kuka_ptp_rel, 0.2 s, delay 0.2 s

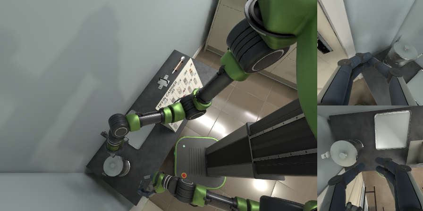R joints -22 15 95 23 -77 142, 555 12 1071, 3 -2 -100, -49 -87 0, 24, tips 0 -21 146, 12 20 147, -12 20 147. L joints -13 -34 118 18 -19 92, 436 202 1041, 77 36 -53, 43 -90 0, 0, tips 0 4 145, 12 -5 146, -12 -4 147. Torso joints 823. Base. Camera 316 123 1937, 6 -38 -92, -100 -5 -4

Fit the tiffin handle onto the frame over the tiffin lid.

R: PTP_REL {A1 5.27, A2 -4.14, A3 3.57, A4 2.94, A5 -2.05, A6 -5.24}
R: GRIP(24.0)
L: PTP_REL {A1 -0.02, A2 0.01, A3 -0.01, A4 -0.05, A5 -0.01, A6 0.06}
L: GRIP(0.3)
